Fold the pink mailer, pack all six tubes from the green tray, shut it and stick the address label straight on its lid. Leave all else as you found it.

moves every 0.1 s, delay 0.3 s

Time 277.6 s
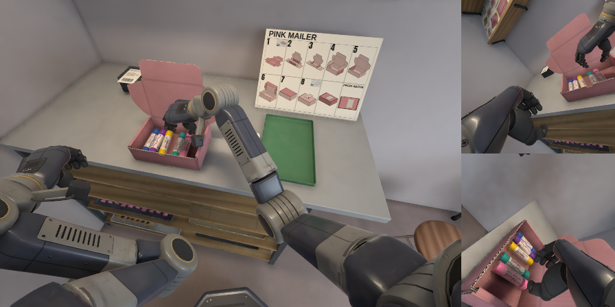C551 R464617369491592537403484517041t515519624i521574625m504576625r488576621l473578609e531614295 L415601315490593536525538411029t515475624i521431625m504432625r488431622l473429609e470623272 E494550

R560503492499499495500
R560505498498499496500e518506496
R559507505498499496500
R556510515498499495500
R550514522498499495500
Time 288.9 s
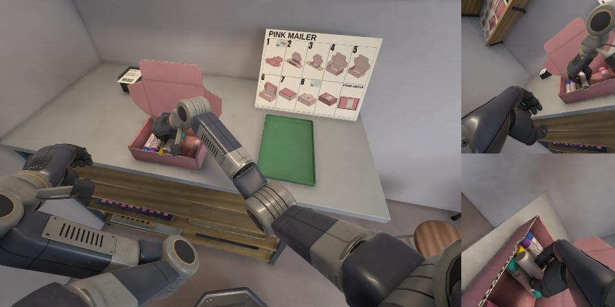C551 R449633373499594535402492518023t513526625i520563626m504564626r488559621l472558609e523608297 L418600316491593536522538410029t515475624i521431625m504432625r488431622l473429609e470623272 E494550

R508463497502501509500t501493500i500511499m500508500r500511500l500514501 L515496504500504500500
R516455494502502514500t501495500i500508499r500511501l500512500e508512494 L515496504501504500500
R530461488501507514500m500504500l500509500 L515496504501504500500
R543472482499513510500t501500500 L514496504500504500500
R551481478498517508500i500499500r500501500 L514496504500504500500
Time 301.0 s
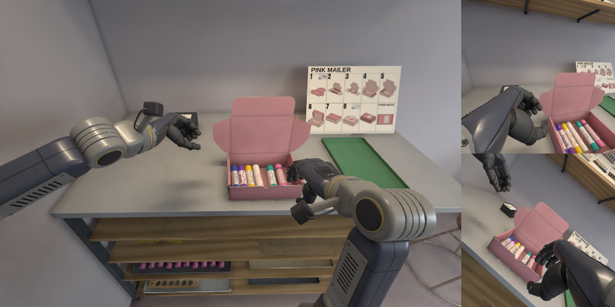C539 R541598333492593537481463591042t515519625i520575625m504575626r488575622l472577609e548634273 L476582362566569528516523404029t515475624i521431625m504432625r488431622l473429609e385568276 E499538

Le500499500
hold
hold
hold
hold
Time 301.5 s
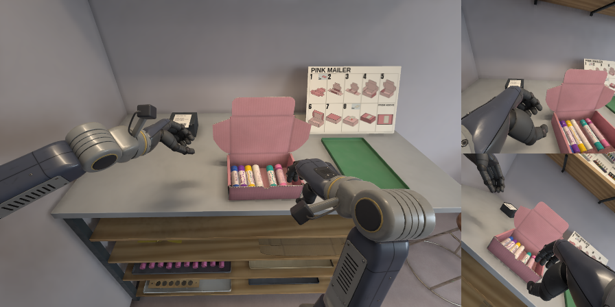C539 R541599333492593537481463591042t515518625i520575625m504575626r488575622l472577609e548634272 L473586362567569527521517404029t515475624i521431625m504432625r488431622l473429609e383566273 E499538

hold
L502499499
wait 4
R499498501501499500500
R496493505502497501500e503499507
R492488509504495502500e506497512
R489483512506493502500e509495513
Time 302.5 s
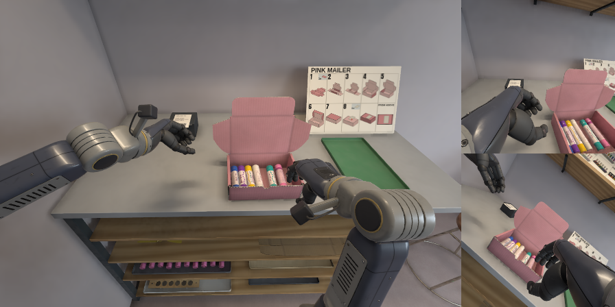C539 R541599334492593537481462591042t515518625i520575625m504575626r488575622l472577609e548634272 L473586362567569527521517404029t515475624i521431625m504432625r488431622l473429609e384566273 E499538

R486479514507491502500e513492515
R483475516508489503500e518490517
R482473516509488503500e522488518
R481472515508487503500e527486518
R481473514506486503500e533483518
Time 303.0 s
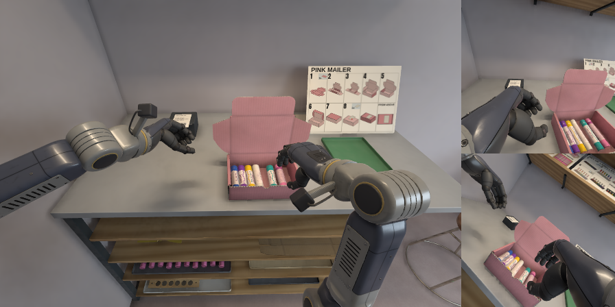C539 R534589341484588544471453584042t515518625i520575625m504575626r488575622l472577609e552631278 L473585362567569527521517404029t515475624i521431625m504432625r488431622l473429609e384565273 E499538

R483476513504485503500e538480516
R487481511502486504500e543479511
R492487509498488504500e547476506
R498494509494490505500e550473501
R506500510491492506500e552472494
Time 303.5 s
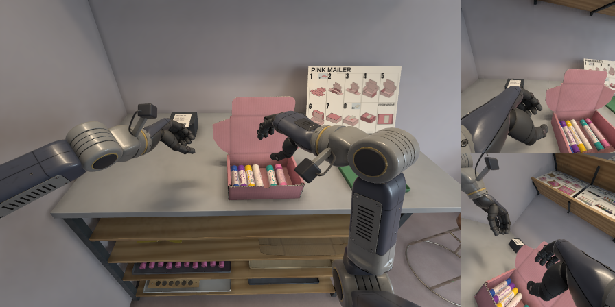C539 R523575349468582547453443568042t515519625i520575625m504575626r488575622l472577609e568622289 L473585362567569527521517404029t515475624i521431625m504432625r488431622l473429609e384565273 E499538

R515505511488496507500e551470488
R525508512485500508500e550468481
R534511513484504509500e547467476
R542512514483508511500e543467471
R549512514483512512500e537468468
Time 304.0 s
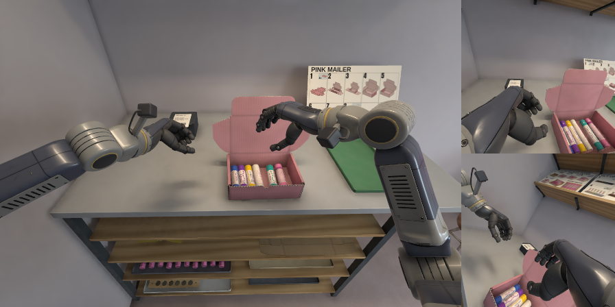C539 R525575355454585527449450570042t515518625i520575625m504575626r488575622l472577609e596606289 L473585362567569527521517404029t515475624i521431625m504432625r488431622l473429609e383565273 E499538

R554511514484515512500e532469466
R557510512486517512500e526471467
R558509509488518511500e520474469
R556508506490517510500e515477472
R551506504493516509500e511480476
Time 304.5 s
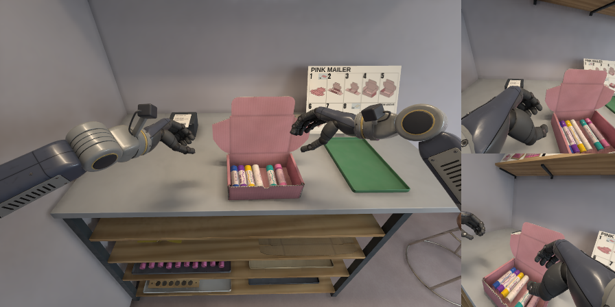C539 R550581363440579512475467591042t515518625i520575625m504575626r488575622l472577609e618588273 L473585362567569527521517404029t515475624i521431625m504432625r488431622l473429609e383565273 E499538

R543504502495514507500e508483480
R533503500496510504500e505487486
R521501499498507503500e503490491
R510500499e501496497
hold
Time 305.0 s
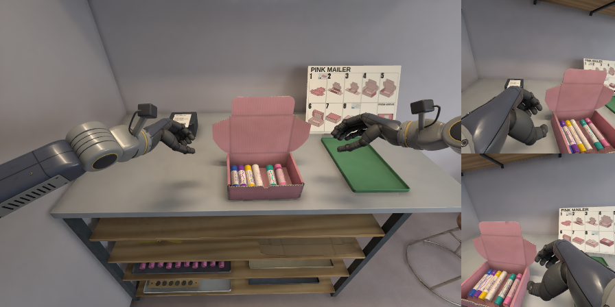C539 R578585366432570520508481598042t515518625i520575625m504575626r488575622l472577609e626576257 L473585362567569527521517404029t515475624i521431625m504432625r488431622l473429609e383565273 E499538

hold
hold
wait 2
R498499498
hold
hold
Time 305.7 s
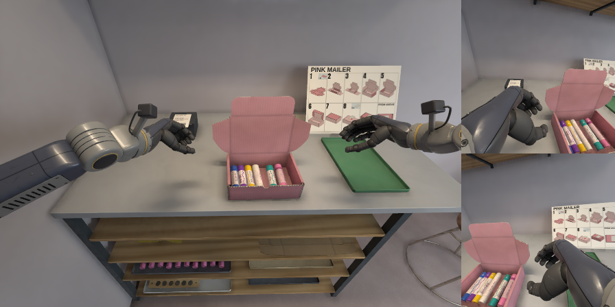C539 R582585366431569522513482598042t515518625i520575625m504575626r488575622l472577609e627574254 L473585362567569527521517404029t515475624i521431625m504432625r488431622l473429609e383565273 E499538

hold
R498503514499504506500 L500504514500496494500t500506500i500494500m500493500r500493500l500493500
R497508529498508512500 L501508529500492488500
R495512536498509515500 L502512535499491485500e514533517
R494511536499509515500 L502511535500491485500e516532516
R494510533499509515500 L502510534501491485500e519533516
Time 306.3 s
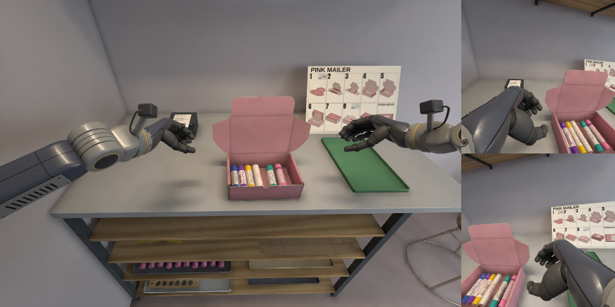C539 R582586369429567523516483597042t515518625i520575625m504575626r488575622l472577609e627575257 L473586365569567529524517404031t515476624i521430625m504431625r488430622l473428609e384568275 E499538

R495510532499509515500 L502509533500490485500e522534515
R494510533499510515500 L502510533500490484500e525533515
R494510532499509514500 L502510532500491485500
R496506519500506509500 L501506519500495491500
L500501505
